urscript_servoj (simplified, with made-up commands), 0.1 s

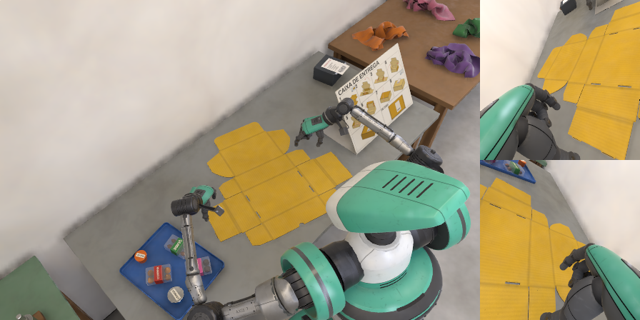R joints 62 40 -42 82 87 -72 -39, 593 -154 132, 6 12 -99, 42 90 13, 49, tips 15 3 125, 15 90 125, 6 43 74, -10 41 66, -22 39 59. L joints 29 61 -5 107 84 -75 -22, 502 308 160, 5 -7 -100, -74 67 -8, 49, tips 15 -3 125, 15 -90 126, 6 -44 74, -10 -40 66, -21 -39 59. Torso joints 232. Base. Camera -263 486 1378, 58 -23 -78, -46 -89 -7
right: servoj([1.0877, 0.7025, -0.7303, 1.4386, 1.5193, -1.2485, -0.6810])
right: rq_move(126)
right: set_thumb([0.015, 0.003, 0.125])
right: set_index([0.015, 0.090, 0.125])
right: set_middle([0.006, 0.043, 0.074])
right: set_ring([-0.010, 0.041, 0.066])
right: set_little([-0.022, 0.039, 0.059])
left: servoj([0.5023, 1.0659, -0.0917, 1.8670, 1.4667, -1.3131, -0.3782])
left: rq_move(125)
left: set_thumb([0.015, -0.003, 0.125])
left: set_index([0.015, -0.090, 0.126])
left: set_middle([0.006, -0.044, 0.074])
left: set_ring([-0.010, -0.040, 0.066])
left: set_little([-0.021, -0.039, 0.059])
set_torso([0.232])
set_base([0.000, 0.000, 0.0000])

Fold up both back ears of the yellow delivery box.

right: servoj([1.0903, 0.6976, -0.7256, 1.4013, 1.5323, -1.2574, -0.7229])
right: rq_move(150)
right: set_thumb([0.015, 0.011, 0.115])
right: set_index([0.015, 0.085, 0.117])
right: set_middle([0.006, 0.044, 0.075])
right: set_ring([-0.010, 0.040, 0.067])
right: set_little([-0.022, 0.039, 0.060])
left: servoj([0.7526, 0.8844, -0.3020, 1.6750, 1.4427, -1.3599, -0.5633])
left: rq_move(152)
left: set_thumb([0.015, -0.011, 0.113])
left: set_index([0.015, -0.082, 0.113])
left: set_middle([0.006, -0.044, 0.075])
left: set_ring([-0.010, -0.040, 0.067])
set_base([0.000, 0.000, -0.0002])
